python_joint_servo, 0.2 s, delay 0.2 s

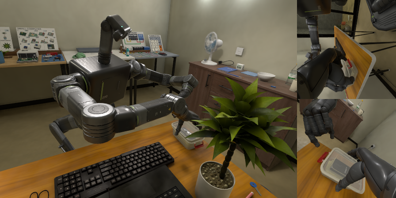R joints 105 18 -92 91 85 -44 12, 545 104 64, 1 13 -99, 44 89 12, 96, tips 15 -15 122, 21 106 124, 3 101 126, -12 102 122, -27 94 107. L joints 48 63 -26 113 116 -73 -111, 467 204 68, 54 -45 -71, 64 77 0, 40, tips 16 -10 124, 15 -86 126, 6 -44 74, -10 -40 66, -21 -39 60. Torso joints 129. Base. Camera 738 -559 535, -49 75 -43, 82 57 6
right.servo_j([1.841, 0.312, -1.611, 1.581, 1.487, -0.774, 0.216])
right.gripper.move(0.096)
right.move_thumb(0.015, -0.015, 0.122)
right.move_index(0.021, 0.106, 0.124)
right.move_middle(0.003, 0.101, 0.126)
right.move_ring(-0.012, 0.102, 0.122)
right.move_little(-0.027, 0.094, 0.107)
left.servo_j([0.840, 1.092, -0.449, 1.974, 2.022, -1.269, -1.934])
left.gripper.move(0.040)
left.move_thumb(0.016, -0.010, 0.124)
left.move_index(0.015, -0.086, 0.126)
left.move_middle(0.006, -0.044, 0.074)
left.move_ring(-0.010, -0.040, 0.066)
left.move_little(-0.021, -0.039, 0.060)
torso.move(0.129)
base.move(0.000, 0.000, 0.000)

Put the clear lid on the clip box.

right.servo_j([1.834, 0.292, -1.603, 1.544, 1.511, -0.783, 0.191])
right.gripper.move(0.089)
right.move_thumb(0.014, 0.004, 0.127)
right.move_index(0.020, 0.100, 0.126)
right.move_middle(0.005, 0.087, 0.126)
right.move_ring(-0.012, 0.100, 0.123)
right.move_little(-0.028, 0.093, 0.108)
left.gripper.move(0.037)
left.move_index(0.015, -0.083, 0.126)
left.move_middle(0.006, -0.044, 0.075)
